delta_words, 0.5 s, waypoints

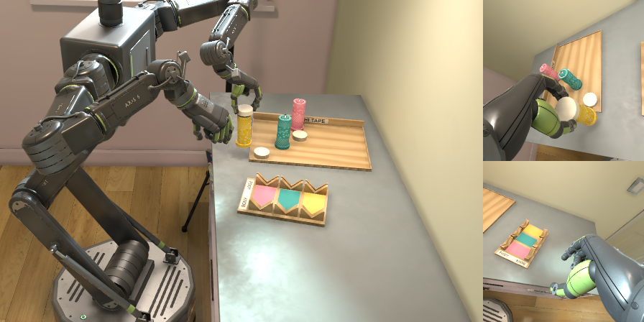R -27 776 1246, 3 97 25, 98 1 -17, 33, tips 15 12 125, 15 77 125, 6 44 73, -10 40 65, -21 39 58. L 60 897 1624, 1 100 0, -88 1 -47, 44, tips 16 -16 124, 23 -74 125, 7 -75 126, -10 -42 56, -22 -42 51. Base. Camera 1081, 3 56 83, 100 -5 0

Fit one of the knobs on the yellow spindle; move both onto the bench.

R right 27 down 78 away 83 tipaway 14 ccw 1 tipright 2 open 10t500496499i500510500m500500501r500500500l500500501 L left 24 down 8 near 51 tipaway 0 close 15t502469492i498515496m499516495r500500500l501501501 B500500500
